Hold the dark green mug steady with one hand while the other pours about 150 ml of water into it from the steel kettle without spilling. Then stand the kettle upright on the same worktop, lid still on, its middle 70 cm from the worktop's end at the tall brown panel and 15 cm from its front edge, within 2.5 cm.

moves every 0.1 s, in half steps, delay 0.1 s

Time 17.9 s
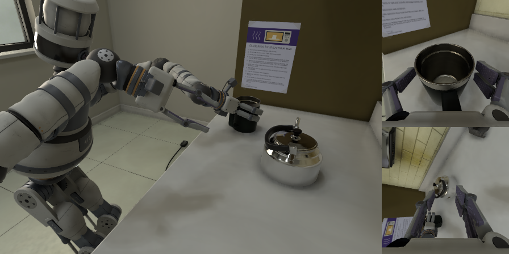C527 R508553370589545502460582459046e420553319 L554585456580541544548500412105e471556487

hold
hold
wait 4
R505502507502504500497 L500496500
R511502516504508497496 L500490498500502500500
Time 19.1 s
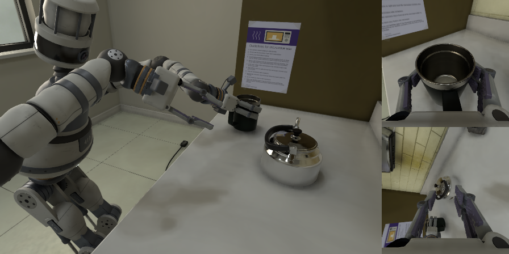C527 R512554376590543495457585468042e429549326 L553583455583540537541500409089e470554493

R536508557515526495500 L491492493500538500500
R536508557515526495497 L489494494500538500500
R537506559515528493500 L489494494500538500500
R536508557515528493500 L489496494500540500500
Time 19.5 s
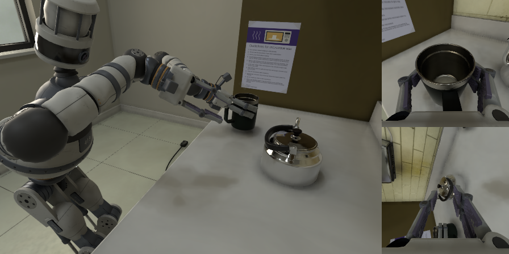C527 R520555387589542483455588485035e442546339 L551582454590540516517500401089e468553507

R537510559515526493500e555496584 L489498494500540500500
R536510557515526493496 L489502494500540500500
R536510557517526495500 L488504492500540502500
R536512555515526495500 L489506494500540502500
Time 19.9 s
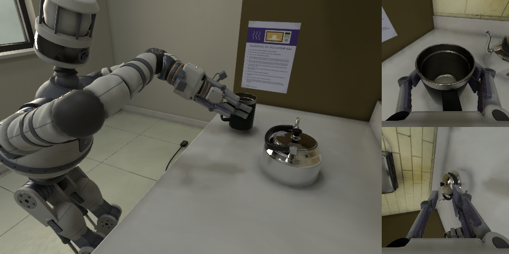C527 R527557399586541471458591503031e452545357 L549582453591540491490500401089e465554519

R534516545513522496500 L489504494498538500500
R532526531510516496500 L489506496498534500500
R533542513506510497500e520528533 L491510495500526500500
R530552499e516532511 L493510497500516500500
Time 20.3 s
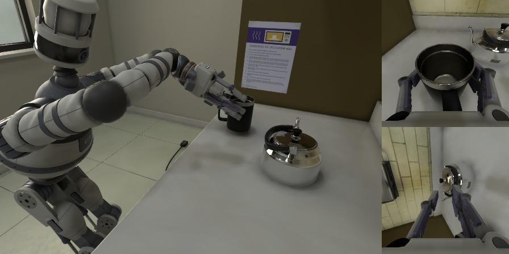C527 R534561407582542462461591517031e457547369 L547583452586541468466500406089e461556527

R527558491e513536496 L498510498500508500500
R523554490 L500510500
R517542491
R511526494
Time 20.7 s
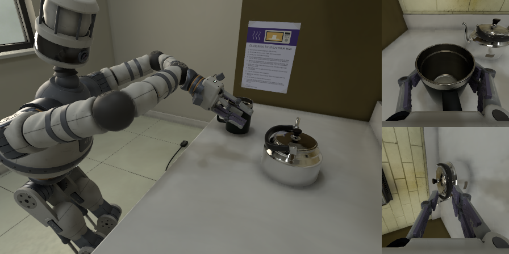C527 R539572405582542461462591517031e459553369 L546585451584541464461500408089e461557529

R506514497
hold
hold
hold
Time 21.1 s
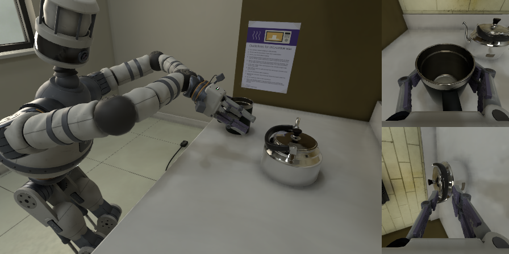C527 R540574405582542462462591517031e459554368 L546585451584541464461500408089e461557528

R506502497
R515508491
R530516485
R541524481
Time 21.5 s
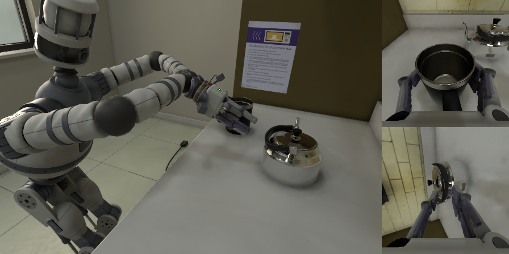C527 R543576403582542462462591517031e459555369 L546585451584541464461500408089e461557528

R543524480
R541522481e507524505
R534518484
R526514487
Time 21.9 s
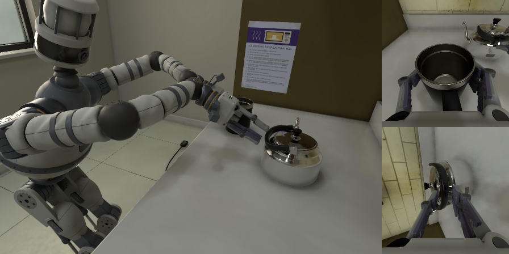C527 R551580400582542461462591517031e461559370 L546585451584541464461500408089e461557528

R517510493
R511504496
R508498497
R507494495
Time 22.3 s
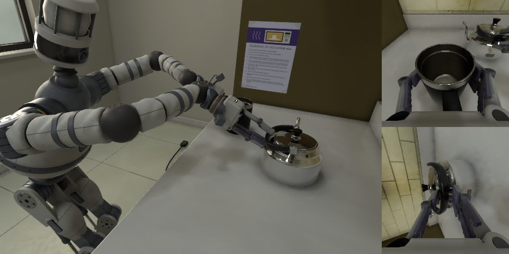C527 R554581399582542462462591517031e461560371 L546585451584541464461500408089e461557528

R507490495
R506488497
R500484500499500496500
R494478503497500492500
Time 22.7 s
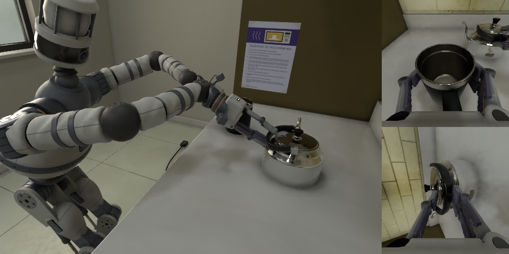C527 R555579398583541462462591517031e461559371 L546585451584541464461500408089e461557528

R493470505496500489500
R494466503494500487500
R498466500493500485500e494476501
R504464497493500485500
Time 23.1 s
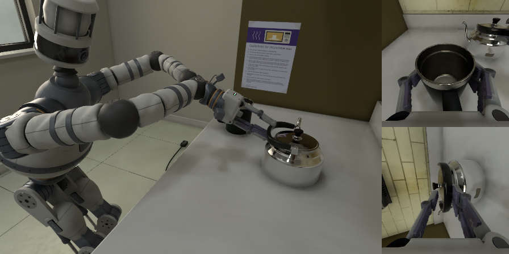C527 R553573399586533460470595514031e460556370 L546585451584541464461500408089e461557528

R508464497494500487500
R513468494494500487500e495478509
R523482490494500487500e498486513
R534498484494500491500e500496514
